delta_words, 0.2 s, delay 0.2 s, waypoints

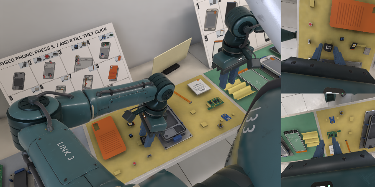R 219 491 508, 0 100 0, -88 0 -48, 26. L -59 582 378, -29 95 -11, -33 1 94, 36. Base. Camera 1422, -9 70 70, 99 13 0

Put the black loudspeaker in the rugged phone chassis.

R tipaway 0 L right 0 tipaway 1 close 4 B500500500
